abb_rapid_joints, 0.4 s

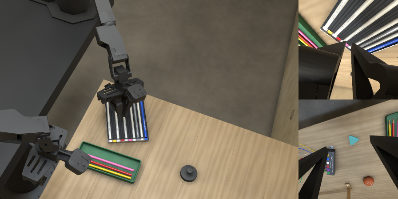R joints 36 -1 103 -1 79 38, 337 -271 192, -2 -3 -100, 3 100 -3, 66. L joints 49 32 83 3 41 12, 430 43 69, 25 -33 -91, 59 79 -12, 9. Camera 640 -673 1212, -11 57 -81, 94 33 11
T_ROB_R: MoveAbsJ [36.0,-0.9,103.4,-0.5,79.4,37.6], vmax, fine, tool0;
T_ROB_R: g_MoveTo 66.0;
T_ROB_L: MoveAbsJ [48.5,32.0,83.1,2.6,40.7,11.5], vmax, fine, tool0;
T_ROB_L: g_MoveTo 9.3;

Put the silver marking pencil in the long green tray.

T_ROB_L: MoveAbsJ [40.2,28.7,92.6,12.2,38.7,-25.8], vmax, fine, tool0;
